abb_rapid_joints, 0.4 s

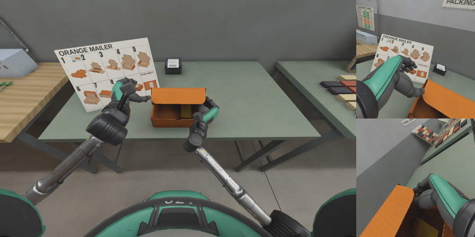R joints 3 13 -40 112 -74 -70 162, 505 -115 969, 98 19 -7, 19 -98 3, 0, tips 17 39 124, 21 52 126, 1 51 125, -13 49 122, -27 47 109. L joints 8 41 -30 144 -22 -73 110, 467 141 1050, 73 -42 -53, -63 -71 -31, 65, tips 15 -7 124, 21 -87 125, 4 -86 125, -13 -87 122, -27 -89 109. Torso joints 290. Base. Head 0 48. Camera 111 0 1338, 61 0 -79, 0 -100 0
T_ROB_R: MoveAbsJ [3.5,12.7,-39.8,111.5,-73.8,-69.9,162.4], vmax, fine, tool0;
T_ROB_R: g_MoveTo 0.0;
T_ROB_R: Set_thumb [17.1,38.8,123.6];
T_ROB_R: Set_index [21.1,51.6,125.8];
T_ROB_R: Set_middle [1.4,50.5,125.2];
T_ROB_R: Set_ring [-13.1,48.7,121.7];
T_ROB_R: Set_little [-27.5,47.4,108.7];
T_ROB_L: MoveAbsJ [8.4,41.1,-30.1,143.6,-22.1,-72.9,110.4], vmax, fine, tool0;
T_ROB_L: g_MoveTo 65.0;
T_ROB_L: Set_thumb [14.8,-6.6,124.3];
T_ROB_L: Set_index [20.8,-86.6,125.3];
T_ROB_L: Set_middle [4.2,-86.5,124.9];
T_ROB_L: Set_ring [-12.9,-87.5,121.6];
T_ROB_L: Set_little [-27.3,-89.5,109.1];
Set_torso [290.3];
Set_base [0.0,0.0,0.0];
Set_head [0.0,47.9];

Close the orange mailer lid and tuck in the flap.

T_ROB_R: MoveAbsJ [3.6,12.5,-39.7,111.2,-73.1,-69.6,162.1], vmax, fine, tool0;
T_ROB_R: Set_thumb [16.6,69.9,107.6];
T_ROB_R: Set_index [19.2,31.3,115.4];
T_ROB_R: Set_middle [4.4,40.2,119.6];
T_ROB_R: Set_ring [-11.9,43.8,119.1];
T_ROB_R: Set_little [-27.4,48.1,108.7];
T_ROB_L: MoveAbsJ [32.5,39.8,-32.8,138.3,10.7,-85.2,80.1], vmax, fine, tool0;
T_ROB_L: g_MoveTo 65.4;
T_ROB_L: Set_thumb [15.1,-6.1,124.2];
T_ROB_L: Set_index [20.9,-87.2,125.4];
T_ROB_L: Set_middle [4.3,-86.6,125.0];
T_ROB_L: Set_ring [-12.9,-88.3,120.9];
T_ROB_L: Set_little [-27.2,-89.6,108.8];
Set_base [-0.1,0.1,0.0];
